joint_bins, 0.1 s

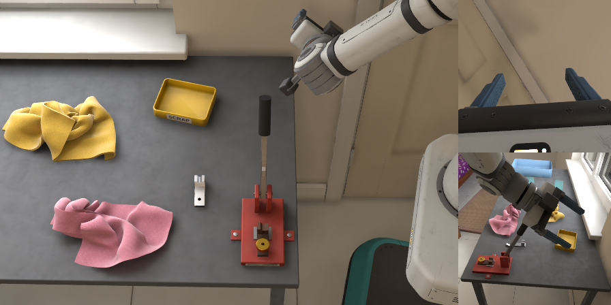R joints -3 5 136 -72 65 -12, 417 -173 334, 9 -86 -50, 87 -18 47, 93. Torso joints 460. Camera 325 853 1426, 15 -54 -83, -97 -24 -2

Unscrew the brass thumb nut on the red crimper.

121 130 126 142 129 137 198 128
